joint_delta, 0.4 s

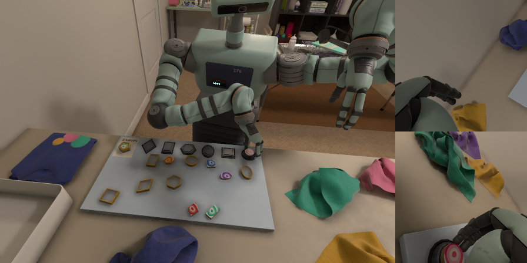R joints 84 13 -61 115 76 -115 97, 393 144 37, 0 0 -100, 72 70 0, 31, tips 12 15 104, 18 58 105, 4 59 105. L joints 98 95 -34 118 134 -118 90, 480 292 306, 0 0 -100, -100 0 0, 81, tips 13 10 103, 18 -89 104, 3 -90 105. Torso joints 116. Base. Camera 925 90 560, -73 -20 -66, -28 96 2

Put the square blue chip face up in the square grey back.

R524511517509541478523509t500497500i500506500m500506500 B500500500
